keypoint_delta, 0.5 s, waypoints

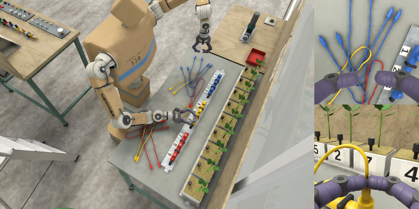R 242 1155 620, 100 1 -2, -2 0 -100, 0, tips 0 -8 131, 0 8 132. L 300 1041 1050, 6 100 -3, 98 -6 -18, 18, tips 0 18 130, 0 -17 130. Base. Camera 2083, 0 85 52, 100 0 0

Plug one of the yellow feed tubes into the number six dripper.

R500495499501504500501504500t500526474i500462457 L501500499504500500495500501t500500500i500500500 B500500500
